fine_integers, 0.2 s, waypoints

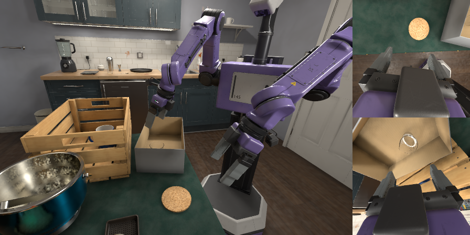R 494 -307 944, 4 -35 -94, 99 11 0, 94. L 603 12 923, 26 -39 -88, -84 -55 0, 94. Camera 986 85 1225, -79 -47 -39, -52 85 3
49417,-30674,94380,18999,21331,-3447,9380,60333,1155,92279,25065,-13511,6196,9400

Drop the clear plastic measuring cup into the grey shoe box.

done
